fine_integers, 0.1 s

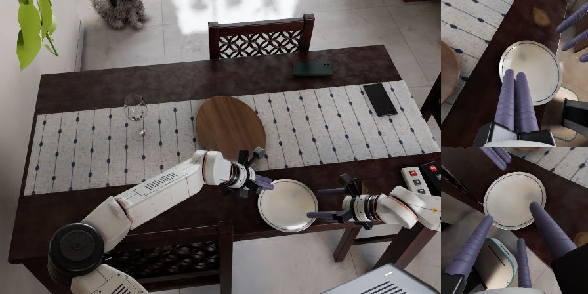R 509 -108 68, 42 61 -67, 90 -22 37, 76. L 606 23 64, 11 -72 -68, -80 -47 36, 8. Camera -49 230 1161, 59 -6 -80, -12 -99 -1
50865,-10797,6753,-20039,-18336,-11790,7600,60607,2331,6393,21662,-10391,5920,801

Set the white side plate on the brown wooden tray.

50875,-10814,6795,-20039,-18344,-11791,7600,60510,2335,5709,21745,-10457,5783,0
